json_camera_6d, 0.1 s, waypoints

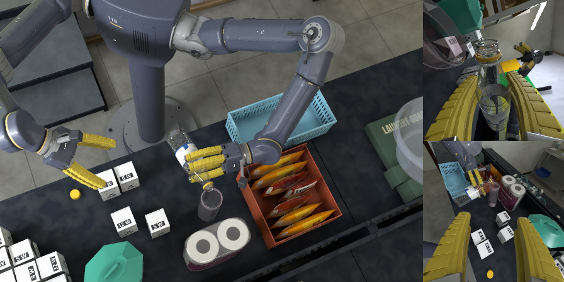R -270 63 1222, 76 36 55, -16 91 -37, 87. L -65 80 1357, -96 26 -13, -2 -51 -86, 54. Camera 1500, 9 -36 -93
{"right": {"position": [-0.270, 0.063, 1.222], "rotation": [0.635, -0.194, -0.747, -0.160, 0.914, -0.373], "gripper": 0.087}, "left": {"position": [-0.065, 0.080, 1.357], "rotation": [0.286, 0.823, -0.490, -0.019, -0.507, -0.862], "gripper": 0.054}}

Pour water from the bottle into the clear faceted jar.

{"right": {"position": [-0.270, 0.063, 1.222], "rotation": [0.635, -0.194, -0.747, -0.160, 0.914, -0.373], "gripper": 0.087}, "left": {"position": [-0.064, 0.080, 1.357], "rotation": [0.286, 0.827, -0.483, -0.016, -0.500, -0.866], "gripper": 0.047}}
